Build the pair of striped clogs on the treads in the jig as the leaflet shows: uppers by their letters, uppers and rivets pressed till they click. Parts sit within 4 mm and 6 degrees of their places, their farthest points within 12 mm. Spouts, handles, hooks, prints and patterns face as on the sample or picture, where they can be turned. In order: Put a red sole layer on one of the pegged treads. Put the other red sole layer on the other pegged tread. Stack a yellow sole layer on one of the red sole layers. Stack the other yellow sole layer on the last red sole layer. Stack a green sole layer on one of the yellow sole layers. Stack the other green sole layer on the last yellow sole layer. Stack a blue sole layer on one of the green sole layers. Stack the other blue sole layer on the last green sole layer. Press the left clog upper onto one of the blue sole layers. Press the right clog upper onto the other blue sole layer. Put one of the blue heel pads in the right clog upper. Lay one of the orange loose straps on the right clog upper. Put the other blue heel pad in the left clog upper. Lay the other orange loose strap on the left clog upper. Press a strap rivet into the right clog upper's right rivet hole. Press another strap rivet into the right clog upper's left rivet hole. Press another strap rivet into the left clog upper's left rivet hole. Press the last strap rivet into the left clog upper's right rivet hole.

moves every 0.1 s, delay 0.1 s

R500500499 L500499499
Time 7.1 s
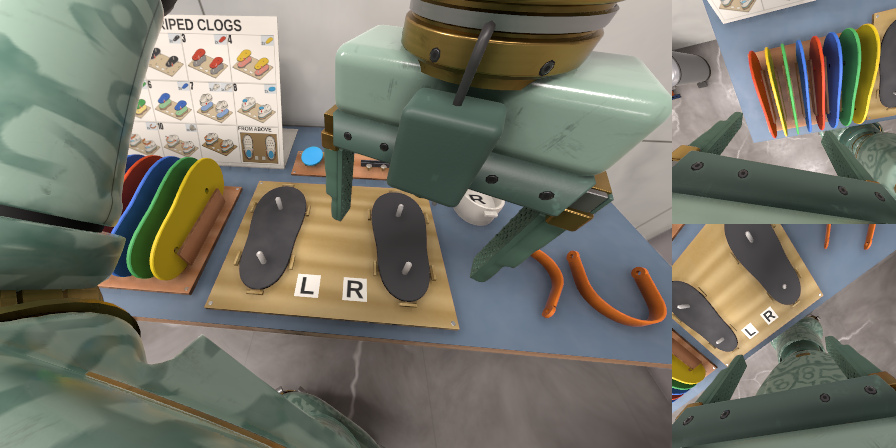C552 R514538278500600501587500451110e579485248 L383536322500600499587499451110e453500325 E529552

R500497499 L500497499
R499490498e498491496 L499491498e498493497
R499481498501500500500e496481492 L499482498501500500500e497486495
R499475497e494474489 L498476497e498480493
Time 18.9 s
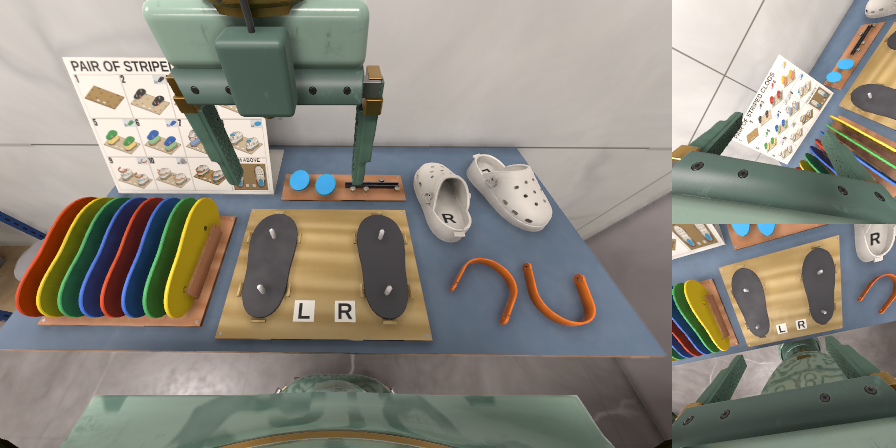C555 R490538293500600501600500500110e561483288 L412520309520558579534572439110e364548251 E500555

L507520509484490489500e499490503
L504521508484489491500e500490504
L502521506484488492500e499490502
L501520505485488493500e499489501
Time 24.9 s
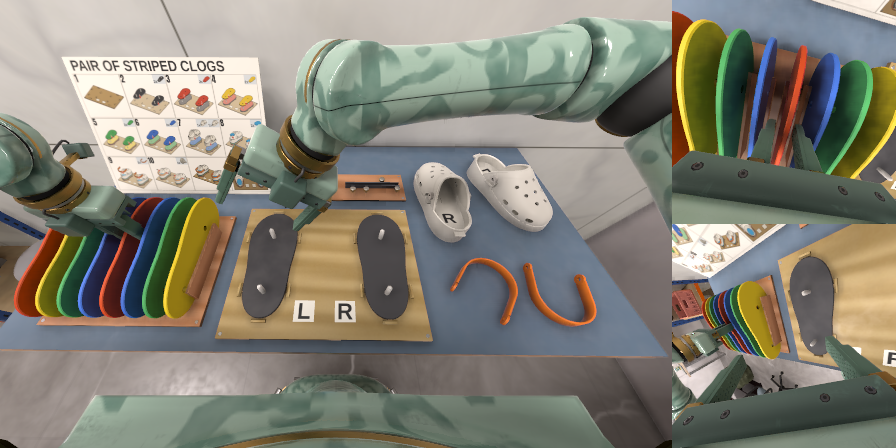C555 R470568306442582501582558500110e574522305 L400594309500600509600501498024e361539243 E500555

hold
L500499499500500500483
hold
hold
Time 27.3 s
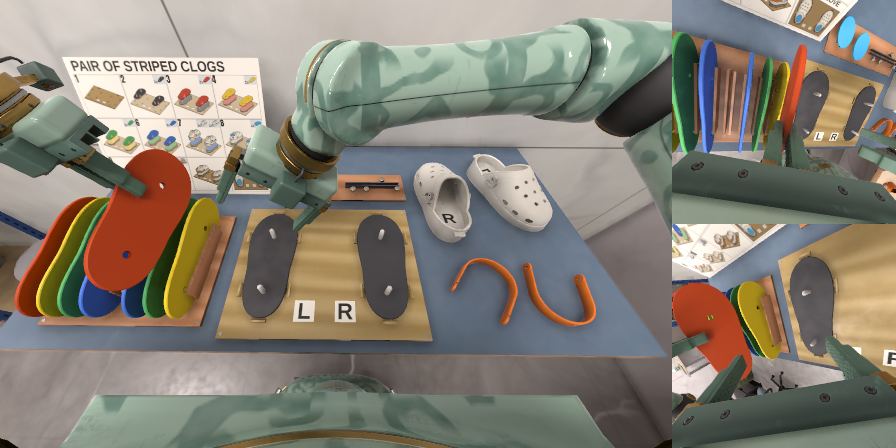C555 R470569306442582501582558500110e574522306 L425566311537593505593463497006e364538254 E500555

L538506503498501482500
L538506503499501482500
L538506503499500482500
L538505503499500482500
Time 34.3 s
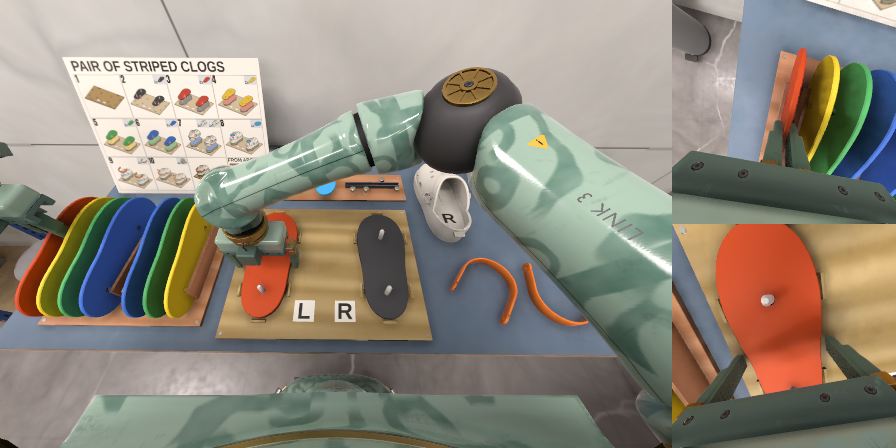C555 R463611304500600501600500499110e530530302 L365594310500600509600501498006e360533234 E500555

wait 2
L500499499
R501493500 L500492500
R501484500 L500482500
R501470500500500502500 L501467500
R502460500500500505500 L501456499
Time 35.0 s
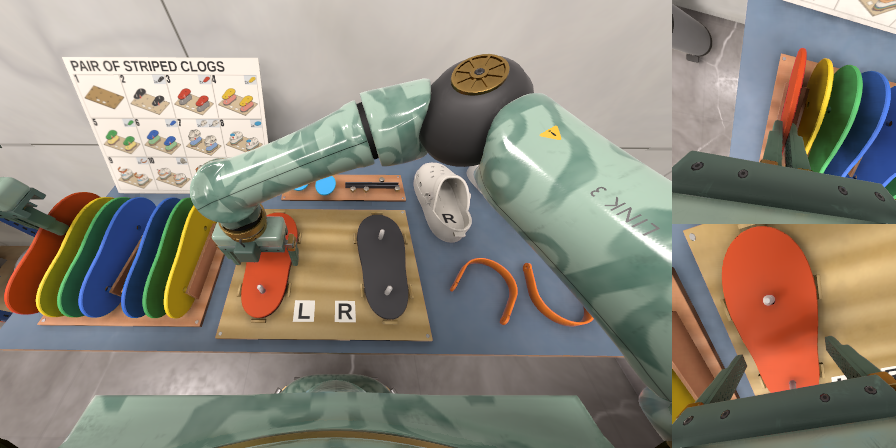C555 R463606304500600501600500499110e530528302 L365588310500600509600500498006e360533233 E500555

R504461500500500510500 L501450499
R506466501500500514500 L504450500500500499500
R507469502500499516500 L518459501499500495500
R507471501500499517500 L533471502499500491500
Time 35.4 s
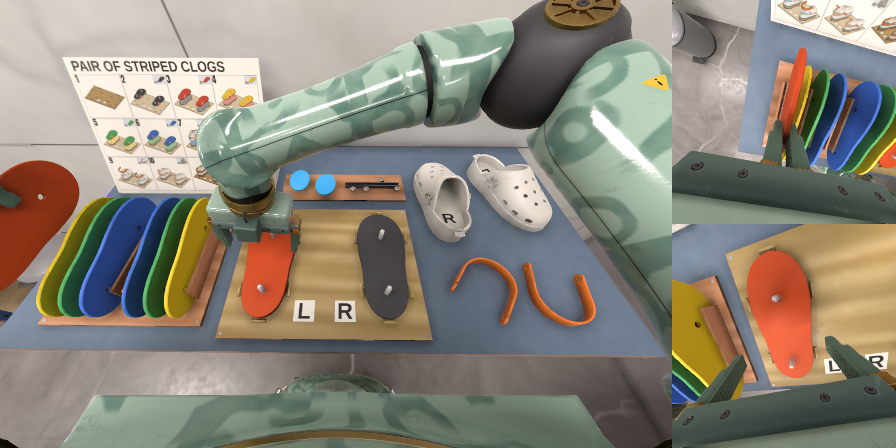C555 R465588305479598501598521499110e547518305 L368566310503600509600497498006e361533237 E500555

R507472501500500517500 L546487502499501488500
R507473501500500517500 L553500502498501485500
R507473502500500517500 L556506502498501484500
R507473502499499516500 L557507503498501484500e500502509
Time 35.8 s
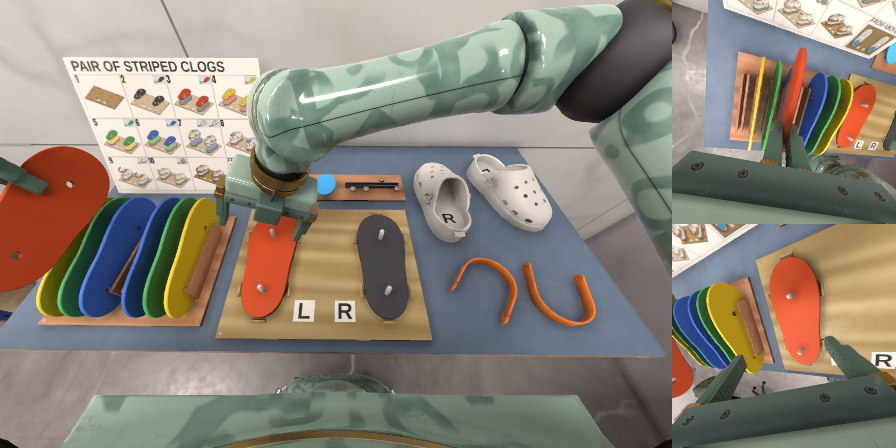C555 R469576305454589502589546500110e565519306 L390564311523597507597477497006e361536242 E500555

R506478501499499512500 L556507502498501483500e502503509
R504485500500500508500 L556506502498501483500
R501492500500500504500 L556507502498500483500
L556505503499500483500
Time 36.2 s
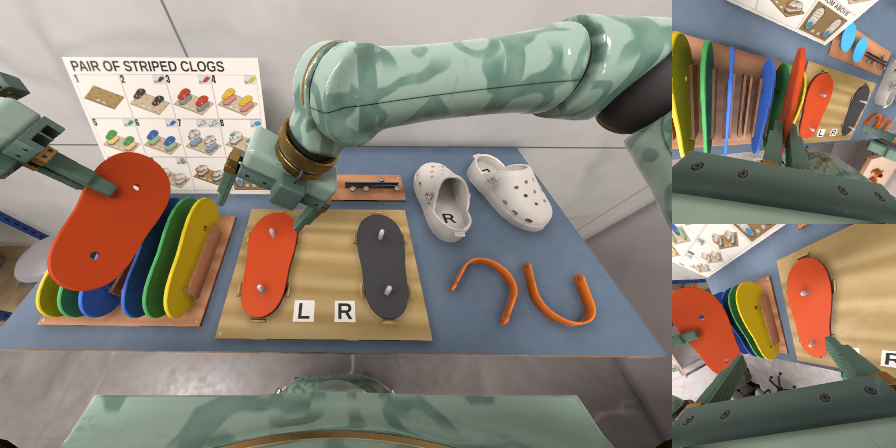C555 R470568306443582501582557500110e574521305 L414567312546589504589454498006e362538247 E500555

L555505503499501483500
L556505502499501483500
L556505502499501484500
L555505502499501484500
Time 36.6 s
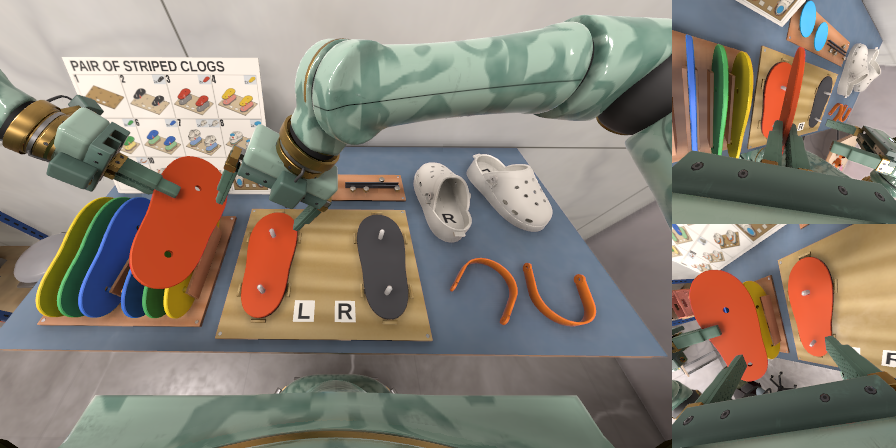C555 R470569306443582501582557500110e573521305 L438569313566575501575434498006e365544254 E500555

L553505503499500484500
L548504502499500486500
L536503501499500489500
L524502501499500493500
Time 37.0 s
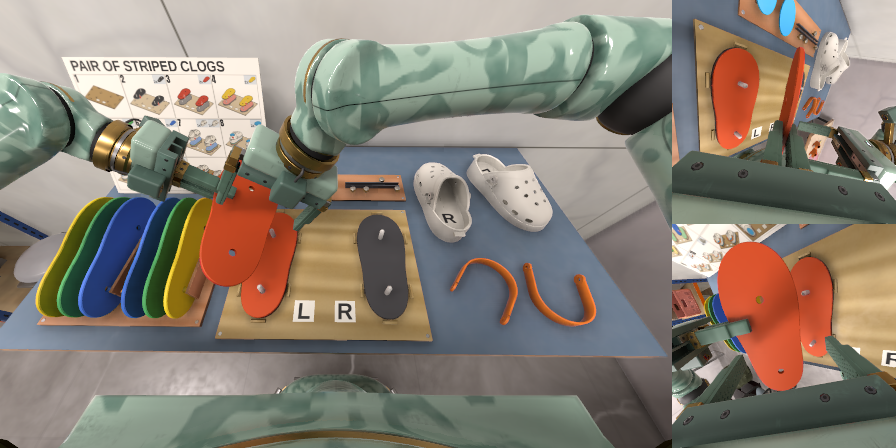C555 R470569306443582501582557500110e573521305 L458571314580561499561420499006e369553261 E500555

L512500500500500496500
L503500500
hold
hold
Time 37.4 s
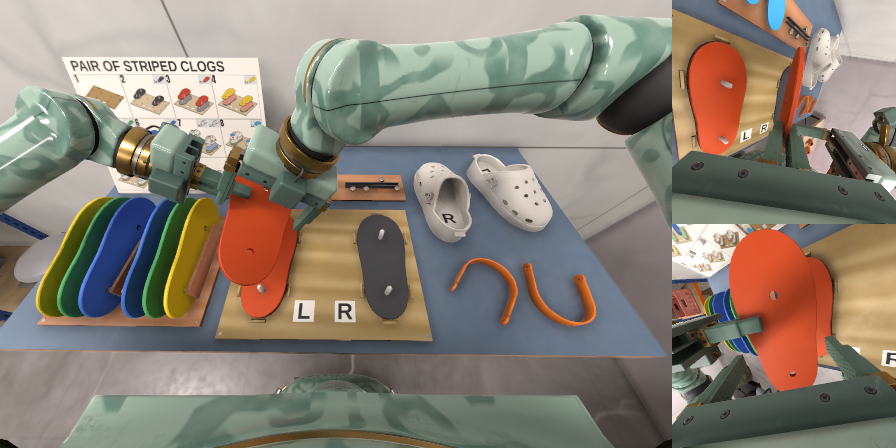C555 R470569306443582501582557500110e573521305 L461571315582558499558418499006e370554263 E500555

R498504500500501501500
R495508501
R493511501500500502500
R492513501500500502500
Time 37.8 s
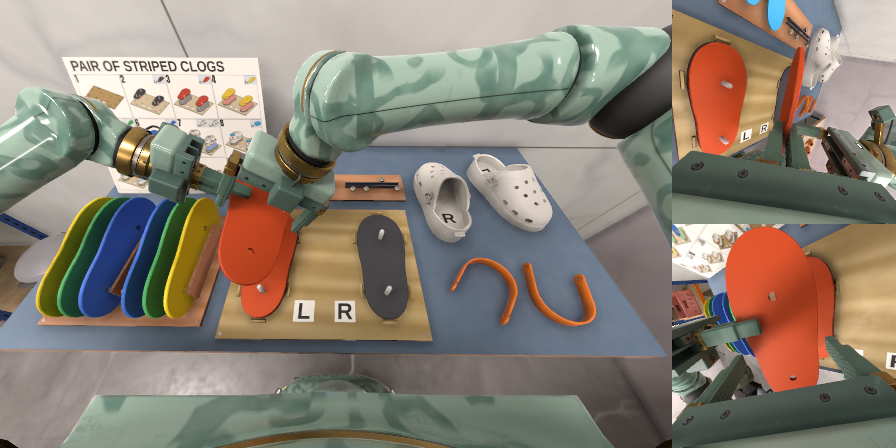C555 R469571306442581501581558500110e573523306 L461571315582558499558418499006e370554262 E500555

R494510500
R496506500
R498503500
hold
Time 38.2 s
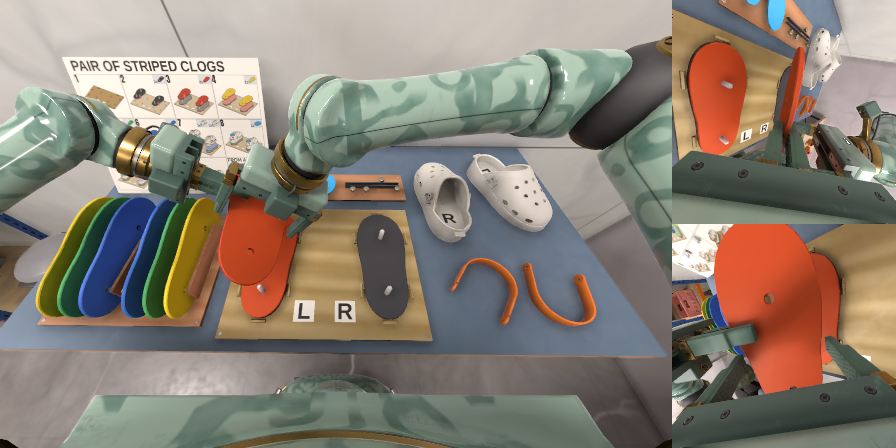C555 R466575307441581501581559500110e571526307 L461571315582558499558418499006e370554262 E500555

hold
R500499499500501500488
hold
hold
R500499500500500500497
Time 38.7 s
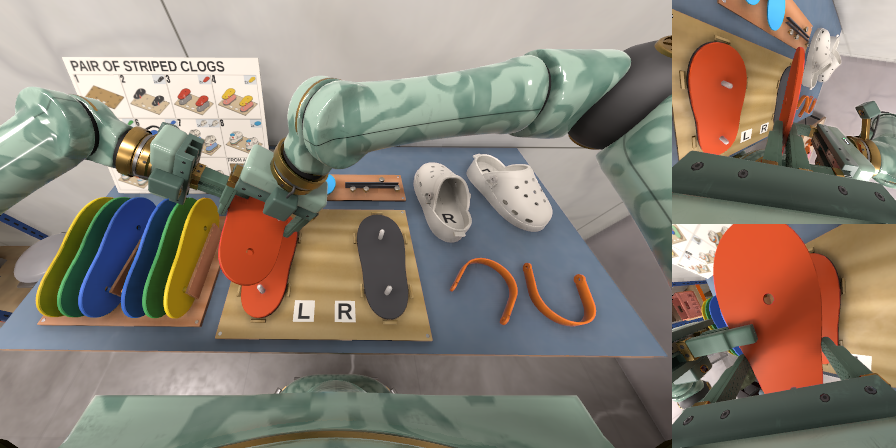C555 R466575306441581502581559499099e570526307 L461571315582558499558418499006e370554262 E500555

hold
R500500499500500500496
R501500499501500500490
L500499499
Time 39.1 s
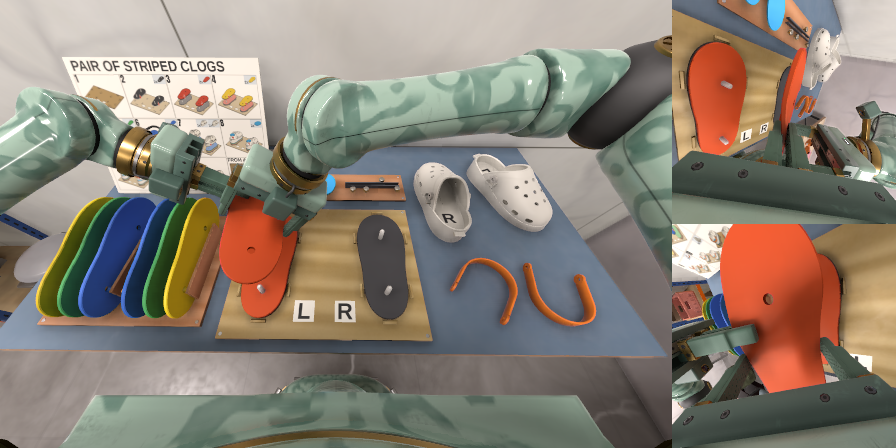C555 R466575306440580502580560499089e570526307 L462571315582558499558418499006e370555263 E500555

R500499499500500500508 L500499499
hold
hold
hold
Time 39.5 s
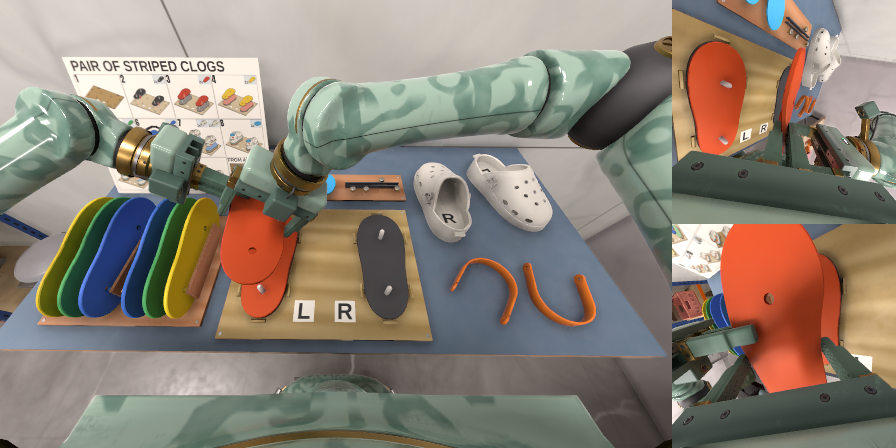C555 R466575306441580502580559499098e570526307 L461571315582558499558418499006e370554262 E500555

hold
L501502500500500500518
hold
L495497499
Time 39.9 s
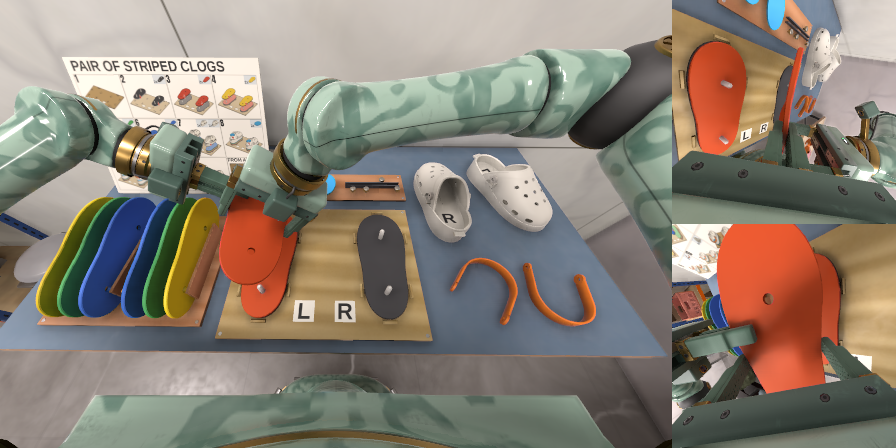C555 R466575306441580502580559499098e570526307 L461571315582558499558418499024e370555263 E500555

L486490499
L476486499501500503500
R502499499 L470487498501500507500
R509502499499500498500 L474496497501500512500
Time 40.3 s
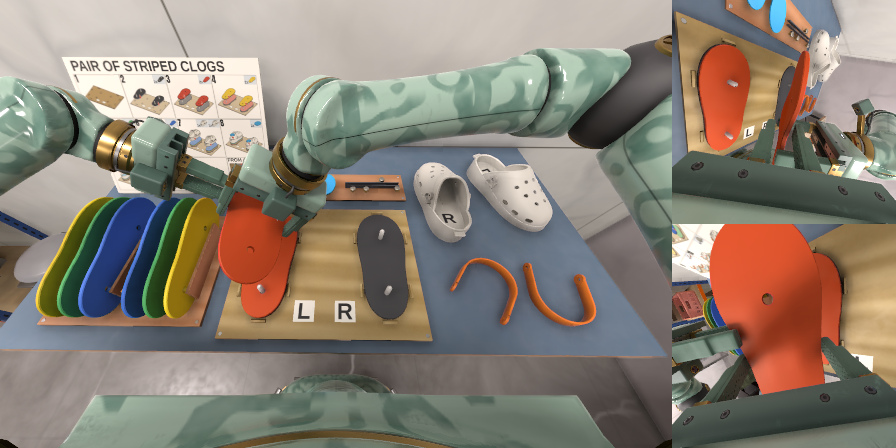C555 R466575306440580502580560499098e570526307 L455568315581559499559419499024e368551260 E500555

R518505499499500495500 L481507497501499516500
R532509498500499491500 L485512496502499518500
R545513496500499487500 L486512496502499518500
R552515495500500485500 L486512496502499518500
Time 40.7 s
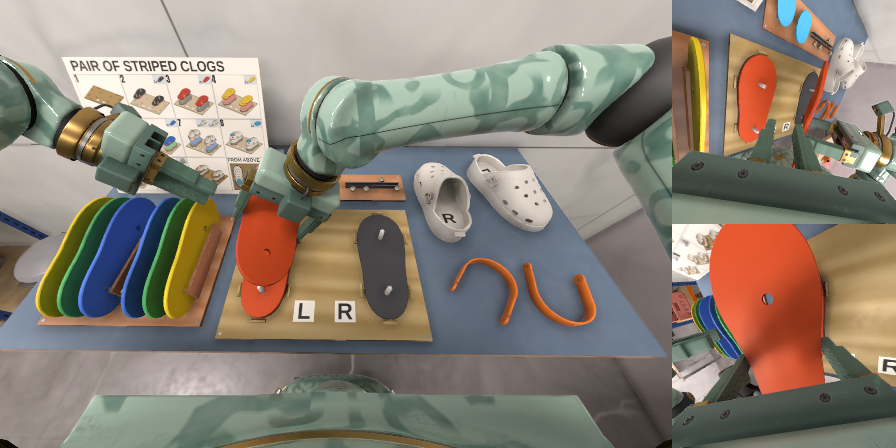C555 R477578306449586501586551499098e578523305 L445570313563577502577437498024e366546258 E500555

R555515496500500485500 L485512496502499518500
R556516496500499484500 L485511496501500518500
R556516496499499484500 L485510496501500518500
R556515496499500484500 L485511496502499518500
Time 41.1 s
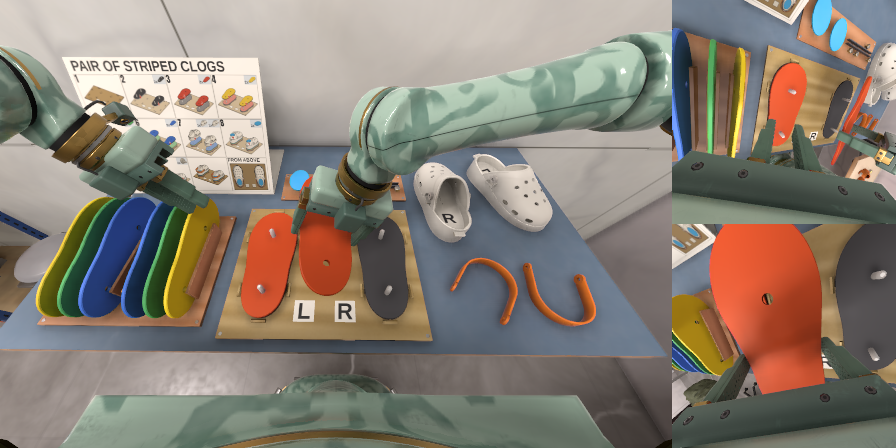C555 R501585304469595501595531500098e589519300 L438575312540592504592460497024e367544261 E500555

R554516495500500484500 L485511496502499518500
R545520496500500484500 L484510496502499518500
R534525498500500486500 L484509497502499518500
R519524499500500490500 L486508497501499515500
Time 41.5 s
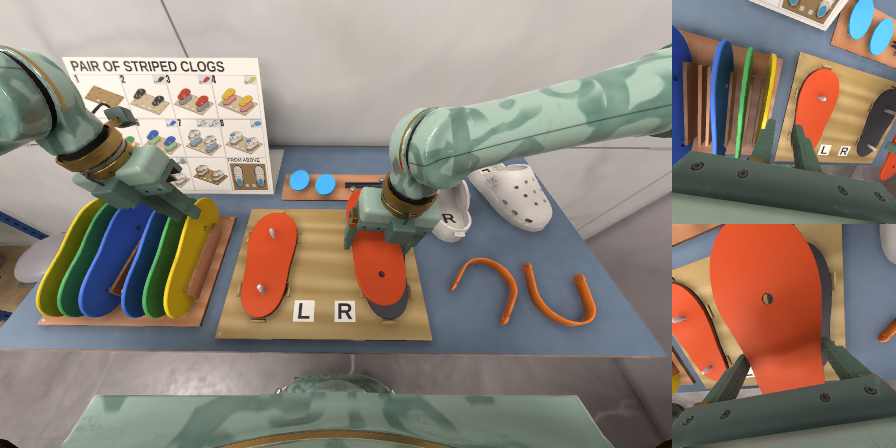C555 R520592302488599500599512499098e595517297 L432580310517598508599483498024e368543263 E500555

R507519499500500494500 L490506498501500511500
R501510499500500497500 L495502498501500506500
hold
L500500499
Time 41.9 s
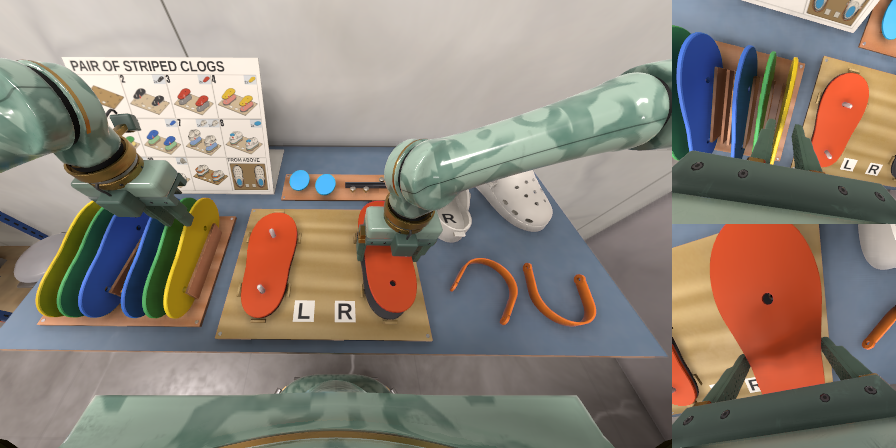C555 R525600302499600500600501499098e593520299 L428582310500600510600500498024e369542265 E500555

hold
hold
hold
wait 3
R501504500502500499500 L500505500
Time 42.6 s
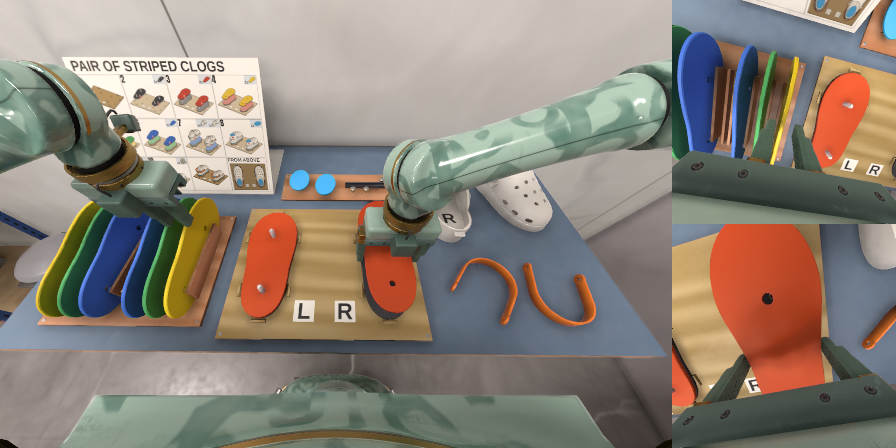C555 R525600302499600500600501499098e592520299 L428582310500600510600500498024e369542265 E500555

R501509500505501500500 L500512501
R501510500 L499520501
R501510500502500500500 L499524501500500501500
R500511500 L500520501
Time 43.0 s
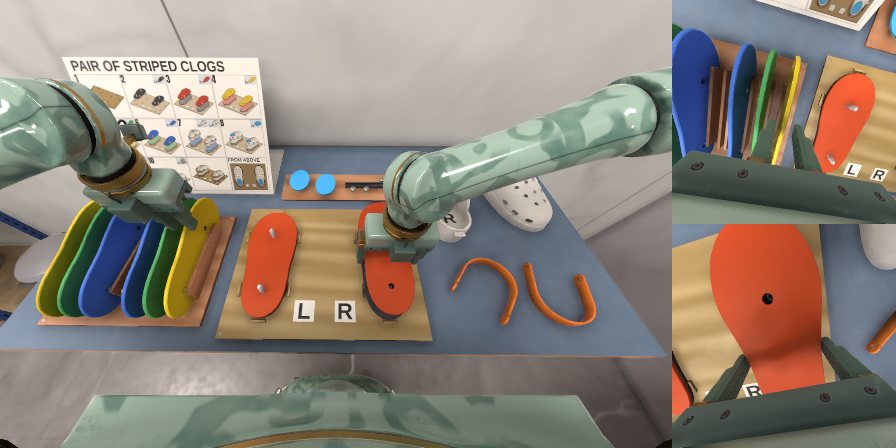C555 R525604302499600505600501499098e592522300 L427589310500600509600500498024e369546264 E500555

R500513499 L500513500500500500483
R500513499 L500506500
R500511499500500500513
R500506499
